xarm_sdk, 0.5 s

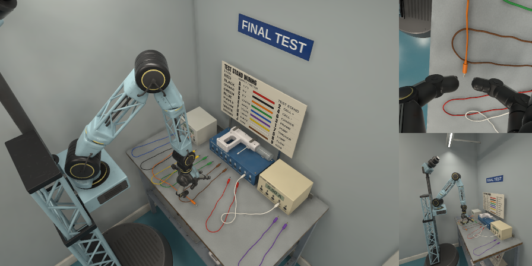R 431 -212 99, 1 -3 -100, 99 15 1, 19, tips 0 -23 157, 30 125 157, 0 20 160, -30 125 157. Camera -34 -910 1326, 45 56 -69, 76 -65 -4
arm.set_servo_cartesian([431.1, -211.8, 98.9, 179.6, 2.0, 98.3])
arm.set_gripper_position(108)
arm.move_thumb(0.0, -22.5, 157.4)
arm.move_index(30.3, 124.9, 156.9)
arm.move_middle(0.0, 20.2, 160.0)
arm.move_ring(-30.3, 124.7, 156.9)

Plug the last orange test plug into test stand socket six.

arm.set_servo_cartesian([433.1, -207.9, 39.6, 180.3, 1.9, 96.8])
arm.set_gripper_position(107)
arm.move_thumb(0.0, -23.1, 157.9)
arm.move_index(30.3, 124.9, 157.0)
arm.move_middle(0.0, 20.1, 160.1)
arm.move_ring(-30.3, 124.2, 157.5)
